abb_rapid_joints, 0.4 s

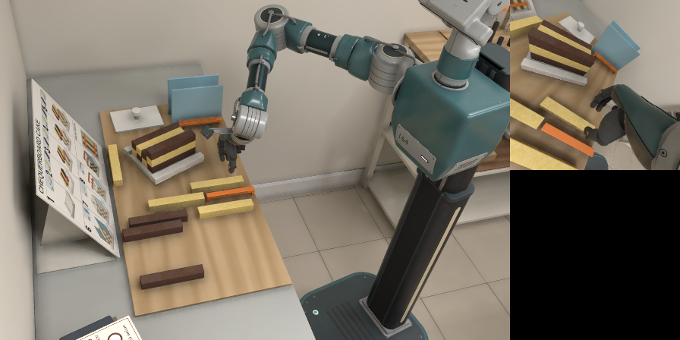R joints 84 65 -103 119 65 -103 156, 414 -314 92, 3 10 -99, -18 -98 -10, 40, tips 15 19 124, 24 74 125, 6 74 125, -10 40 66, -22 39 60. Torso joints 705. Base. Camera 975 659 1128, -41 -61 -68, -87 48 10
MoveAbsJ [83.9,65.5,-102.9,118.6,65.3,-103.4,155.6], vmax, fine, tool0;
g_MoveTo 39.6;
Set_thumb [14.8,19.4,124.1];
Set_index [23.7,73.8,124.8];
Set_middle [6.1,74.3,124.9];
Set_ring [-10.2,39.8,65.8];
Set_little [-21.6,38.7,59.6];
Set_torso [705.3];
Set_base [0.0,0.0,0.0];

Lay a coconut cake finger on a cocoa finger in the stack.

MoveAbsJ [80.3,63.9,-103.7,117.6,64.0,-101.0,158.7], vmax, fine, tool0;
g_MoveTo 39.4;
Set_thumb [15.0,19.2,124.1];
Set_index [23.7,73.8,124.7];
Set_ring [-10.2,40.3,65.9];
Set_little [-21.1,39.2,59.3];
Set_base [0.1,0.0,0.0];
